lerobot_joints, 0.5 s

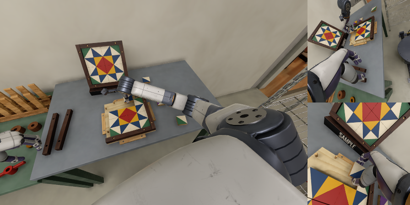R joints 37 28 -46 98 14 -86 60, 600 -178 859, -1 0 -100, 95 -30 -1, 49, tips 15 13 124, 24 78 125, 6 78 125, -10 43 56, -22 42 51. L joints 65 70 -72 106 107 -60 -49, 479 270 961, 0 1 -100, -26 97 1, 38, tips 15 -20 125, 24 -74 125, 6 -73 125, -10 -40 66, -21 -39 59. Torso joints 729. Base. Head -35 52. Camera 111 -42 1433, 50 -35 -79, -57 -82 0
{"right_j1.pos": 37.0, "right_j2.pos": 28.3, "right_j3.pos": -46.1, "right_j4.pos": 97.5, "right_j5.pos": 13.5, "right_j6.pos": -85.7, "right_j7.pos": 60.0, "right_grip.pos": 51, "right_thumb_x.pos": 15.2, "right_thumb_y.pos": 13.4, "right_thumb_z.pos": 124.3, "right_index_x.pos": 24.0, "right_index_y.pos": 77.6, "right_index_z.pos": 125.5, "right_middle_x.pos": 6.5, "right_middle_y.pos": 77.7, "right_middle_z.pos": 125.5, "right_ring_x.pos": -9.8, "right_ring_y.pos": 43.3, "right_ring_z.pos": 55.5, "right_little_x.pos": -22.2, "right_little_y.pos": 42.2, "right_little_z.pos": 50.6, "left_j1.pos": 65.0, "left_j2.pos": 70.2, "left_j3.pos": -72.1, "left_j4.pos": 105.8, "left_j5.pos": 107.1, "left_j6.pos": -60.1, "left_j7.pos": -48.5, "left_grip.pos": 40, "left_thumb_x.pos": 14.8, "left_thumb_y.pos": -20.3, "left_thumb_z.pos": 124.5, "left_index_x.pos": 23.6, "left_index_y.pos": -73.6, "left_index_z.pos": 125.3, "left_middle_x.pos": 6.2, "left_middle_y.pos": -73.1, "left_middle_z.pos": 125.0, "left_ring_x.pos": -9.7, "left_ring_y.pos": -40.1, "left_ring_z.pos": 65.9, "left_little_x.pos": -20.9, "left_little_y.pos": -38.8, "left_little_z.pos": 59.5, "t1.pos": 728.8, "forward.pos": 0.0, "left.pos": 0.0, "turn_left.pos": 0.0, "pan.pos": -34.5, "tilt.pos": 52.5}

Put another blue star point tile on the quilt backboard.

{"right_j1.pos": 35.1, "right_j2.pos": 28.1, "right_j3.pos": -46.6, "right_j4.pos": 95.2, "right_j5.pos": 11.5, "right_j6.pos": -81.6, "right_j7.pos": 60.7, "right_grip.pos": 36, "right_thumb_x.pos": 16.4, "right_thumb_y.pos": 26.5, "right_thumb_z.pos": 123.3, "right_index_x.pos": 23.5, "right_index_y.pos": 71.5, "right_index_z.pos": 124.7, "right_middle_x.pos": 6.3, "right_middle_y.pos": 70.7, "right_middle_z.pos": 124.2, "right_ring_x.pos": -9.9, "right_ring_y.pos": 42.7, "right_ring_z.pos": 55.6, "right_little_x.pos": -21.7, "right_little_y.pos": 41.8, "right_little_z.pos": 51.0, "left_j1.pos": 65.0, "left_j2.pos": 70.3, "left_j3.pos": -72.1, "left_j4.pos": 105.8, "left_j5.pos": 107.1, "left_j6.pos": -60.1, "left_j7.pos": -48.6, "left_grip.pos": 40, "left_thumb_x.pos": 14.9, "left_thumb_y.pos": -20.2, "left_thumb_z.pos": 124.5, "left_index_x.pos": 23.5, "left_index_y.pos": -73.7, "left_index_z.pos": 125.3, "left_middle_x.pos": 6.2, "left_middle_y.pos": -73.2, "left_middle_z.pos": 124.9, "left_ring_x.pos": -9.8, "left_ring_y.pos": -40.2, "left_ring_z.pos": 65.9, "left_little_x.pos": -20.7, "left_little_y.pos": -38.7, "left_little_z.pos": 59.5, "t1.pos": 728.8, "forward.pos": 0.0, "left.pos": -0.1, "turn_left.pos": 0.0, "pan.pos": -34.4, "tilt.pos": 52.5}
